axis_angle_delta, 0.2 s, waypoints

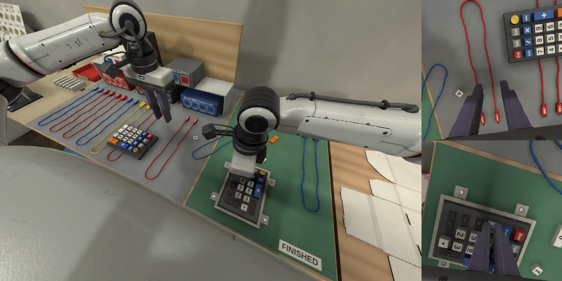R 337 38 47, 0 0 -100, 99 15 0, 7. L 399 336 127, 0 0 -100, -1 100 0, 30. Base. Head 25 52. Camera 137 32 459, 56 26 -79, 42 -91 0

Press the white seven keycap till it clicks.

right position: 0.0 0.0 -0.7; rotation: 0.04 -0.08 -1.00 0.6; gripper: 0.8
left position: 0.0 0.0 0.0
